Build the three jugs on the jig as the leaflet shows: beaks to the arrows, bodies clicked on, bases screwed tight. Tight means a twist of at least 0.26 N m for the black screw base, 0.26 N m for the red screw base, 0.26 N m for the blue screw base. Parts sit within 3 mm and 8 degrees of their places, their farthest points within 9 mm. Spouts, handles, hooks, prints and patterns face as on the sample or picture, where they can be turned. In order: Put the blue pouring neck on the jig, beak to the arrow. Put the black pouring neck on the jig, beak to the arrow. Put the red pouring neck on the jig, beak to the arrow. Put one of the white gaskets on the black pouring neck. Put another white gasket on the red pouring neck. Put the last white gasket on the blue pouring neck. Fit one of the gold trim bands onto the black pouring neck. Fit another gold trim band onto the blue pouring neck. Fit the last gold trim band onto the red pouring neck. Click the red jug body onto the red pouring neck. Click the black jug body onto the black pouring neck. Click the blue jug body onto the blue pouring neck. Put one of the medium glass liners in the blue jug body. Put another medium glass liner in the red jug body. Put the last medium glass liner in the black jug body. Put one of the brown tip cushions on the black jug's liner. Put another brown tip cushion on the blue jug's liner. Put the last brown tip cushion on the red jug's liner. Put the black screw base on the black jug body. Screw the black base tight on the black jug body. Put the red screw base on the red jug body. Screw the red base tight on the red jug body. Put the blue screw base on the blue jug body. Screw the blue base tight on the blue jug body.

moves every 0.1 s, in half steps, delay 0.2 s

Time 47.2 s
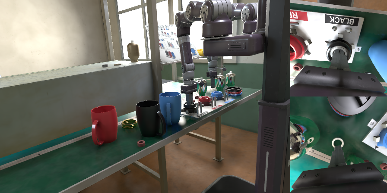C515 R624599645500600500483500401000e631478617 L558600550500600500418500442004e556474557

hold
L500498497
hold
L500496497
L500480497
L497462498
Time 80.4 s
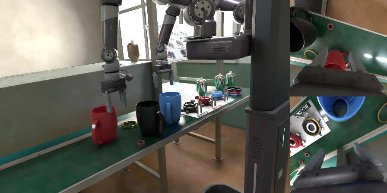C515 R519568555500600500406500466094e551450544 L459567456500600500430500429066e478443457

B500563500
B500562499
B500559499
B501555500
B501550500
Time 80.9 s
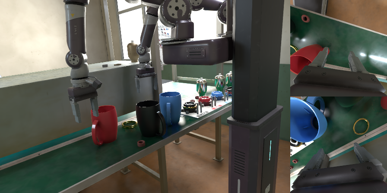C515 R492568533500600500406500466094e525450522 L432567435500600500429500429066e452443435

B500545499
B500538499
B500530500
R504498501 B500522500
B500513500
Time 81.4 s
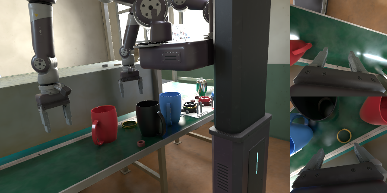C515 R471568516500600500406500466094e503450504 L411568418500600500429500429066e430443417

hold
hold
hold
hold
hold
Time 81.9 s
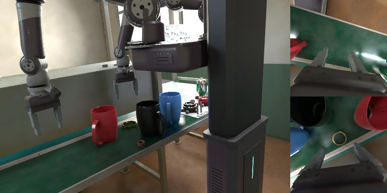C515 R468568513500600500406500466094e501450502 L408567415500600500429500429066e427443415

hold
hold
hold
R504502501
R502526504
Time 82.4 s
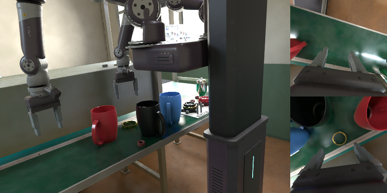C515 R467568513500600500406500466094e501450502 L407567415500600500429500429066e427443415

R501552508
R499578514
R500594517
R504592515
R503578512500498503500
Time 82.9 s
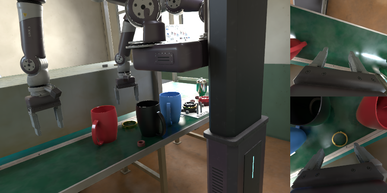C515 R467581515501600500406501466094e498465505 L407567415500600500429500429066e427443415

R501554508
R502538504
R502518501
R503504500500500500500
hold
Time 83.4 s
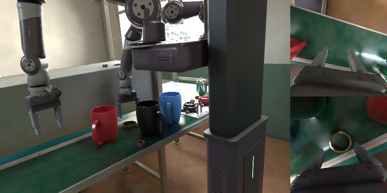C515 R467597518500600500406500466094e498478506 L408567415500600500429500429066e427443415

hold
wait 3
R504498501
hold
hold
hold
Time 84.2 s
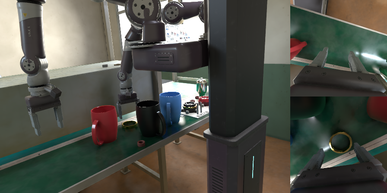C515 R467598518500600500406500466094e498479506 L407567415500600500429500429066e427443415

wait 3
R495516496
R490534493
R495538494
R497532498
R501526498
R503520500
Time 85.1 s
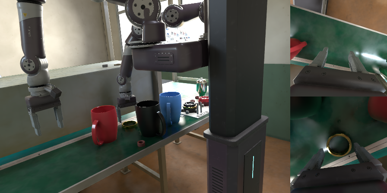C515 R466604517500600500406500466094e498487505 L407567415500600500429500429066e427443415

R503510500
hold
hold
hold
R503498500500500500490
hold
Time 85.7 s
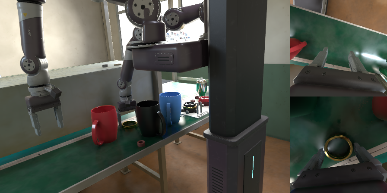C515 R465608517500600500406500466094e498491505 L407567415500600500429500429066e427443415

hold
hold
hold
R503498500502500501495
hold
hold
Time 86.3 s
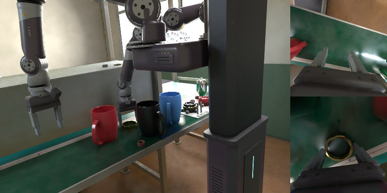C515 R465608517500600500406500466088e498491505 L407567415500600500429500429066e427443415

hold
R502488501
R504472501
R509444504
R520424510
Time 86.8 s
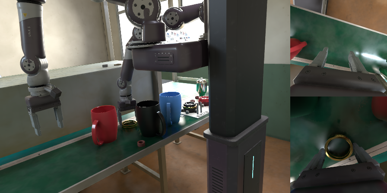C515 R466605517500600501406500466087e498487505 L407567415500600500429500429066e427443415

R540418520498500499500
R560422530
R571426538
R576430542
R577432540
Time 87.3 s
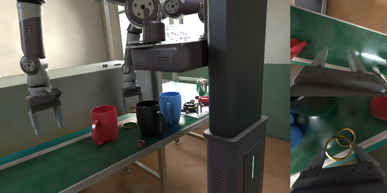C515 R475587522499600500406499465087e500468510 L407567415500600500429500429066e427443415

R577434540
R582438541
R585448543
R590462547
R593478549
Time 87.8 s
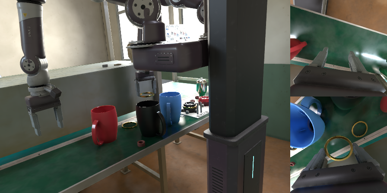C515 R498569534499600500406499465087e515445522 L407567415500600500429500429066e427443415

R596490552
R596496552
R597500550
R596504552500500500500
R598508553
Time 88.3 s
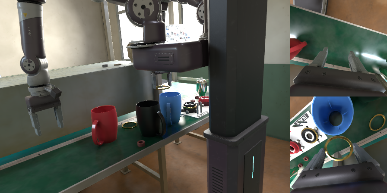C515 R520566546500600500406500466087e528441533 L408567415500600500429500429066e427443415

R596514552
R597518550
R597520550
R596520549
R594520551
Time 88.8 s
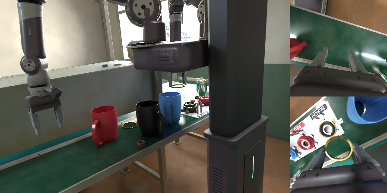C515 R545570560499600500406499466087e548444545 L408567415500600500429500429066e427443415

R596520552
R596520552
R596520549
R596522549
R596520552
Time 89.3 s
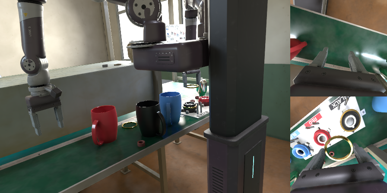C515 R570575574499600500406499466087e569451552 L408567415500600500429500429066e427443415

R596520552
R594520551
R594520551
R596520552
R593522549
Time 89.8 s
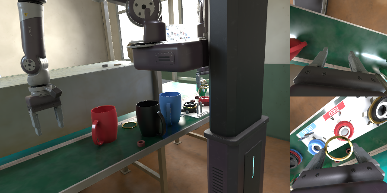C515 R595581587500600499406499466087e587462554 L408567415500600500429500429066e427443415

R580526543
R563530532
R540530520
R520528510
R508516503
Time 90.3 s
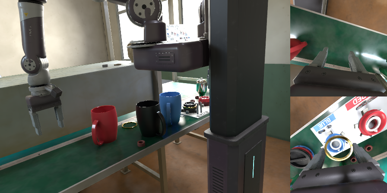C515 R616589598500600499406500466087e599483552 L408567415500600500429500429066e427443415

hold
hold
hold
hold
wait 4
R500498497
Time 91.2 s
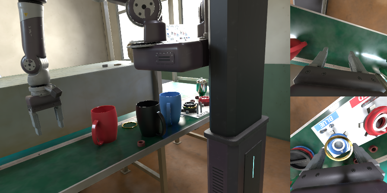C515 R616591599500600500406500466087e599486552 L408567415500600500429500429066e427443415

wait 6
R503514500
R504530498
R504534498
R503526500502500501500
R501522498
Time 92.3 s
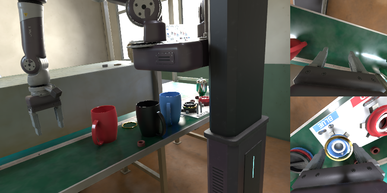C515 R617596599500600500406500466087e599492551 L408567415500600500429500429066e427443415

R500516497
R500508497
hold
hold
hold
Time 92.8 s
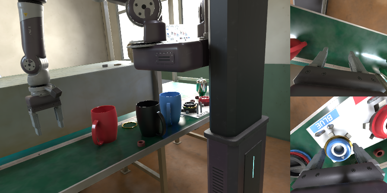C515 R617600599500600500406500466087e599497550 L408567415500600500429500429066e427443415

R500502497499500502510
hold
hold
hold
R501488498
R501470498
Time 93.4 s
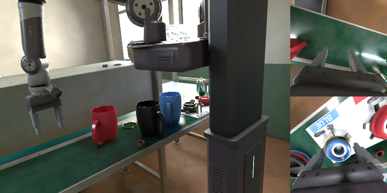C515 R617600599500600500406500466094e599498550 L408567415500600500429500429066e427443415

R489456494
R469452482
R444454468
R422462454
R410472447
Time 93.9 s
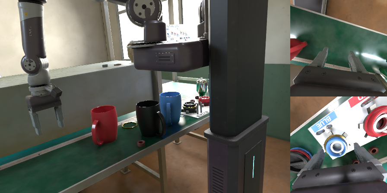C515 R614593598500600500406500466094e598485552 L408567415500600500429500429066e427443415

R405476444e446434512 Le502500501
R403476445
R405476447
R403476445
R403476443
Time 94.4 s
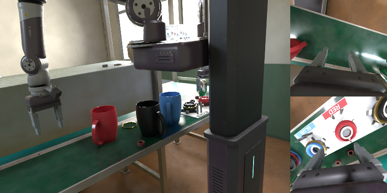C515 R588585584500600501406500466094e582463555 L408567415500600500429500429066e427443415

R405478444
R405478447
R405478447
R406478445
R405476447
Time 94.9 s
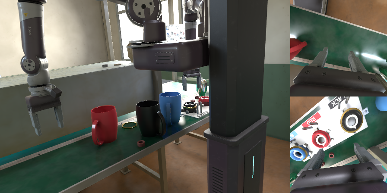C515 R565579571500600501406500466094e566455553 L408567415500600500429500429066e427443415

R404476448
R404478448
R406478449
R404476451
R404476451
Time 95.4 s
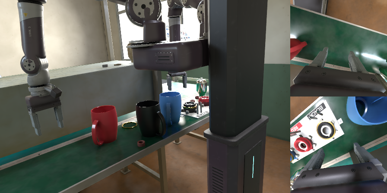C515 R537573555500600500406500466094e540447543 L408567415500600500429500429066e427443415

R403476450500500500500
R404478448
R403486450
R404498448
R408516449
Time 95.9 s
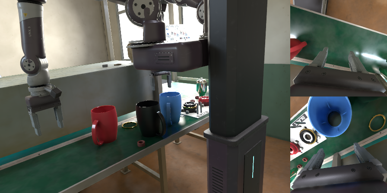C515 R511567541500600501406500466094e521442528 L407567415500600500429500429066e427443415

R413538453
R416556455
R421564456
R425568457
R425570457
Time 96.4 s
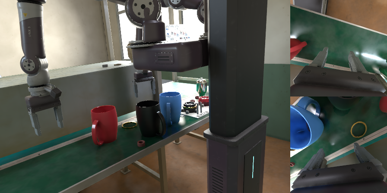C515 R487576529500600500406500466094e506455516 L407567415500600500429500429066e428443415

R432566461
R444564468
R461556478
R480544487
R492526494
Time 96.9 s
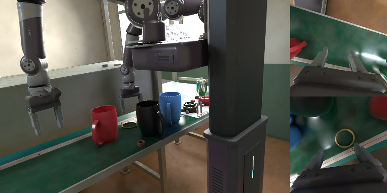C515 R470592520500600500406500466094e499472508 L407567415500600500429500429066e428443415

R498512496
R501502498
hold
hold
hold
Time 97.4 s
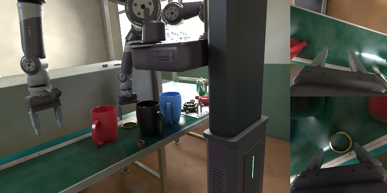C515 R467599518499600500406499466094e498480507 L408567415500600500429500429066e428443415

hold
hold
R504498501
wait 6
R496518495
R492536491501500498500
R490542493
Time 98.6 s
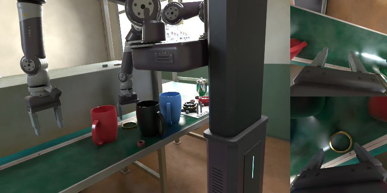C515 R467599518499600500406499466094e498480507 L407567415500600500429500429066e428443415

R495536496
R501528498
R503520500
R503510500
hold
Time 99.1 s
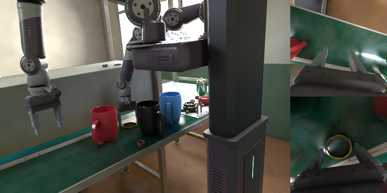C515 R465609517501600500406501466094e499491505 L407567415500600500429500429066e428443415

hold
hold
R501498498500500500490
hold
hold
hold
